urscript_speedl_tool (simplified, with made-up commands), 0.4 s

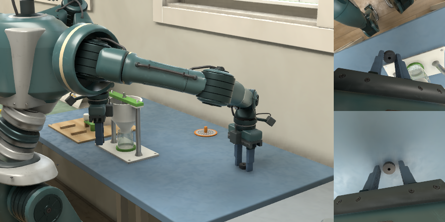R 230 643 1588, 0 100 0, 50 0 -87, 44. L -213 575 1636, 0 100 -1, -1 1 100, 27. Base. Camera 658, 0 28 96, 100 1 0

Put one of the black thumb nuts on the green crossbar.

right: speedl(in_tool([0.000, 0.000, 0.000, 0.00, 0.00, 0.00]), a=5)
right: rq_move(153)
left: speedl(in_tool([0.034, 0.094, -0.199, -0.01, -0.01, -1.13]), a=5)
left: rq_move(252)
set_base([0.000, 0.000, 0.000])
